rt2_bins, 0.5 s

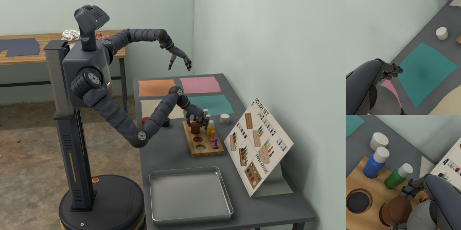R 571 -50 74, 0 0 -100, 100 4 0, 45, tips 15 16 124, 23 76 125, 6 76 125, -10 42 56, -22 42 50. L 489 310 242, 0 0 -100, -100 8 0, 96, tips 15 12 123, 21 -106 124, 4 -106 125, -13 -107 122, -28 -104 102. Base. Camera 473 -1658 1070, -1 86 -50, 100 1 -1

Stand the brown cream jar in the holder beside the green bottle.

0 127 128 124 128 128 128 175 128 128 128 128 128 128 128 128 128 128 128 128 128 128 128 128 128 128 128 128 128 0 128 128 128 128 128 128 128 128 128 128 128 128 128 128 128 128 128 128
